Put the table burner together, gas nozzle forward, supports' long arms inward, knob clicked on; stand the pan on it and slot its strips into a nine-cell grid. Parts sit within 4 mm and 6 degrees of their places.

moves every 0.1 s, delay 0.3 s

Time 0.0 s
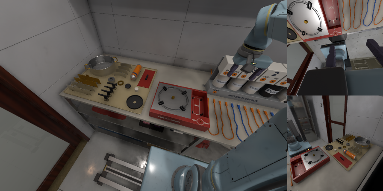C551 R598575342501600500595499470072e563518268 E517551

hold
B500502500
B500508500
B500517500
B500526500
B501534500
B501542500
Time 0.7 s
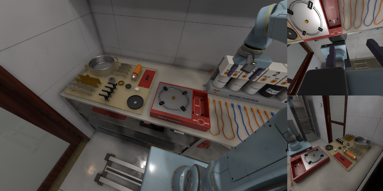C551 R597575342501600500595499470072e564518268 E517551

B500548500
B500553500
B501558500
B501562500
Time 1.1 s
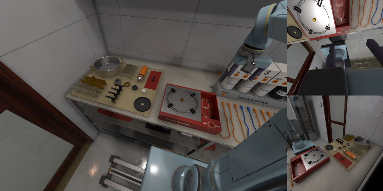C551 R598575342501600500595499470072e566518267 E517551

B500565500
B501567500
B501568500
B500567500
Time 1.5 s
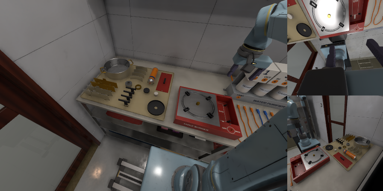C551 R598575342501600500595499470072e567518267 E517551

B501566500
B501563500
B500559500
B501555500
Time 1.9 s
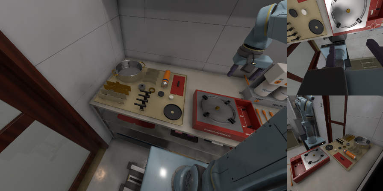C551 R598575342501600500595499470072e567518267 E517551

B501550500
B500544500
B500536500
B501528500
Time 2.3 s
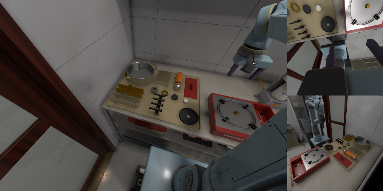C551 R598575342501600500595499470072e566518267 E517551

B501520500
B500512500
hold
hold
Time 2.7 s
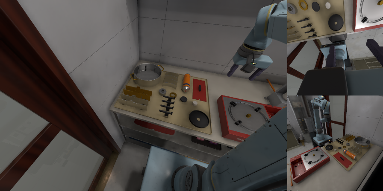C551 R598575342501600500595499470072e564518267 E517551

B500500500
E488500
E461500
E430500
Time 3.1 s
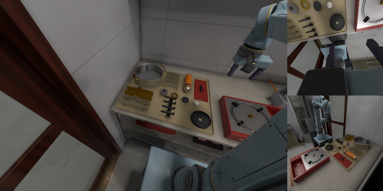C551 R598575342501600500595499470072e563518268 E517551

E407500
E405500
E423500
hold
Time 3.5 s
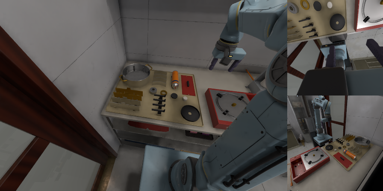C551 R576575358501600500599499488072e556518278 E507551

hold
hold
hold
hold
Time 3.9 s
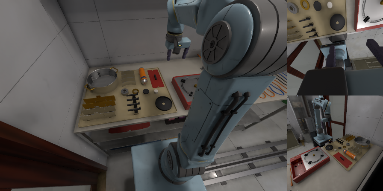C551 R534575375501600500598499519072e539518293 E489551

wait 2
R495500496500501500460
R488501492500501500460
R480508487500502500460
R477518485500503500460
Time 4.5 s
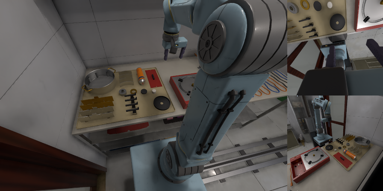C551 R532575375501600500598499520072e539518293 E488551

R481531487500504500500
R488542492500505500500
R494548496499505500500
R496549497500504500500
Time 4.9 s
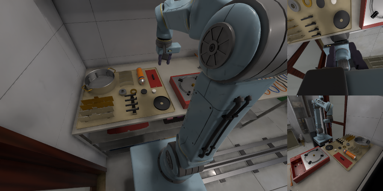C551 R524581369501600501599499517025e538517290 E488551

R497549498500504500500
R497549498500505500500
R498549499500505500500
R499548499500504500500
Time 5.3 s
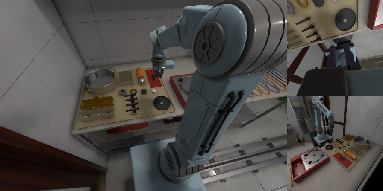C551 R521602368501600500600499510020e537518293 E488551

R499549500500504500500
R499549500500505500500
R500548499500505500500
R500547499500504500500
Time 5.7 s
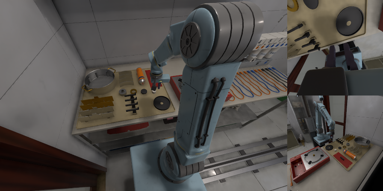C551 R520624367500600500600500503020e534520303 E488551

R500541500501503500500
R500533500501503500500
R500521500
R500511500
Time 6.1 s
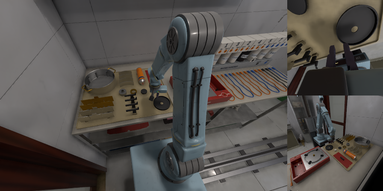C551 R520645367500600499600500496020e530527317 E488551

R500503500500500500500
hold
hold
hold
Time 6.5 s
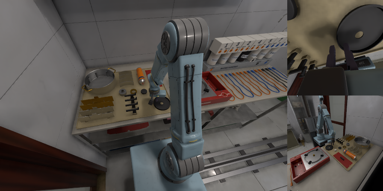C551 R520653367500600500600500494020e528531325 E488551

R500500500
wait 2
R501507501
R502513502
R503515502
R503513501
R502509500501500499500
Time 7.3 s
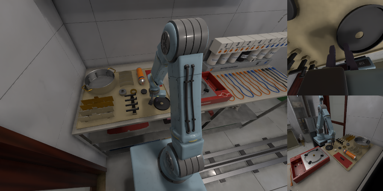C551 R520654367500600500600500494020e528532326 E488551

R501505500
R500501500500500500500
hold
R500500500
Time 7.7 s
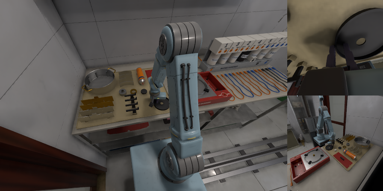C551 R521659367500600500600500494020e527535331 E488551

R500500500500500500480
hold
R500500500
hold
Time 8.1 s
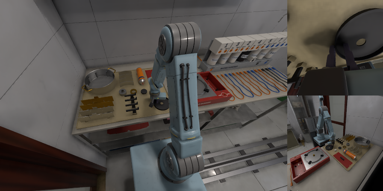C551 R521660367500600500600500494020e527535331 E488551

hold
hold
hold
hold
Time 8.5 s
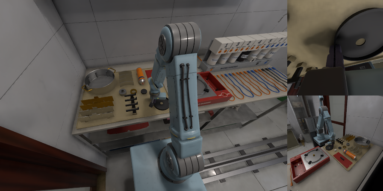C551 R521660367500600500600500494001e528535331 E488551

R500495500
R500489500
R501481500
R503473501
R510464505
R518459509
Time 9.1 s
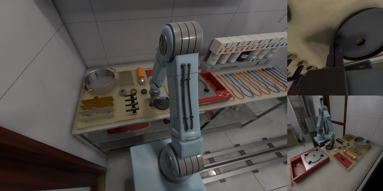C551 R521657367500600500600500494001e528534329 E488551

R528462514
R535469518
R541479521
R544487522
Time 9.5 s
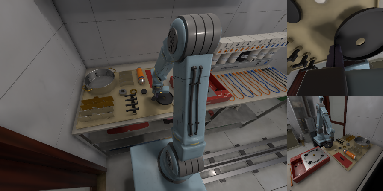C551 R526643369500600501600500494001e532527319 E488551

R546493524500500500500
R547497524
R547499524
R546501523
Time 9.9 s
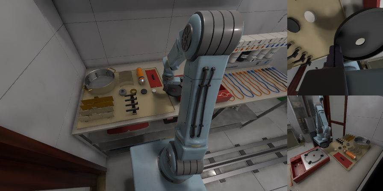C551 R543633378500600500600500494001e540526317 E488551

R546502523
R545503523
R539505520
R529506515
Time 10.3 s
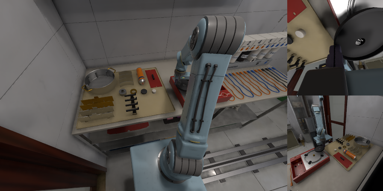C551 R563632388500600500600500494001e549530325 E488551

R516506508
R505506502
R500504500
hold
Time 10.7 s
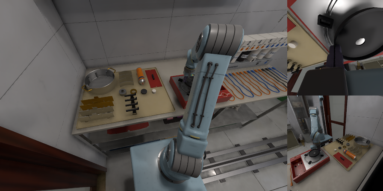C551 R580634396500600500600500494001e557537332 E488551

hold
R500499500
hold
hold
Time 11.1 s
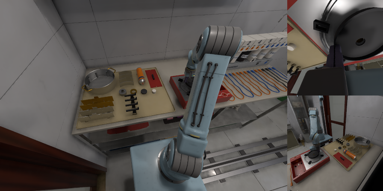C551 R582636397500600500600500494001e558538334 E488551

hold
R502503499
R503506497500501499500
R503506498
R501505499
R500508500500500499500
R500510500
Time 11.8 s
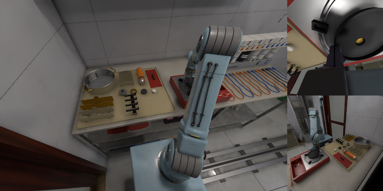C551 R582637396501600500600499494001e558538334 E488551

R500510500
R500509500
R500506500
hold
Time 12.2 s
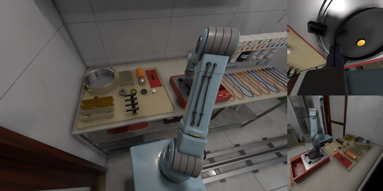C551 R582641396502600500600498493001e559539335 E488551

hold
R500501500500500500510
hold
R500500500
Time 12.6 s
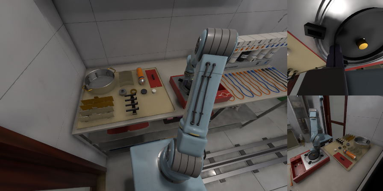C551 R582643396502600500600498493001e559540337 E488551

hold
R499499500
R496497500
R495492500
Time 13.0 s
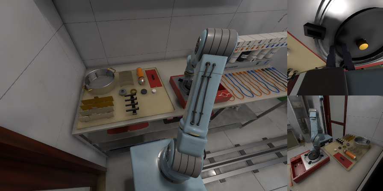C551 R582643396502600500600498493016e559541337 E488551

R497487500
R494486500500500500540
R484488499500500500540
R470492498500500500540
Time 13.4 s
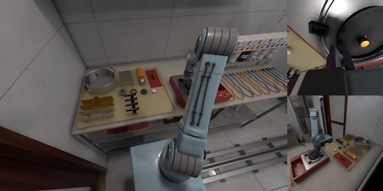C551 R581641396502600500600498493016e558540336 E488551

R457495498500500500540
R449497498500500500532
R445498497
R445499497
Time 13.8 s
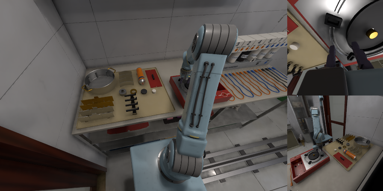C551 R572637396502600500600498493046e554536333 E488551

R445499497
R446500497
R447500497500499501500
R446500497
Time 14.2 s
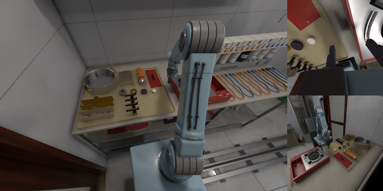C551 R548636395502600501600498493071e542534331 E488551

R445500497
R446500498
R446500498
R445500497
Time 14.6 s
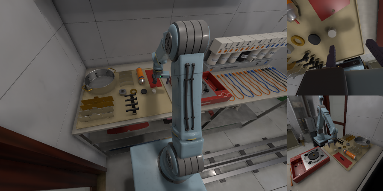C551 R524636394501600501600499494071e532534329 E488551

R446500497
R445501497
R446501497
R446502497
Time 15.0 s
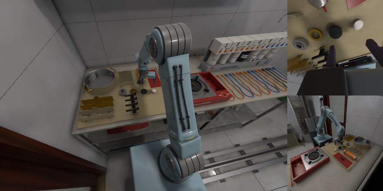C551 R500636393501600501600499494071e521535329 E488551

R447505497
R447510498
R448515498
R457520498
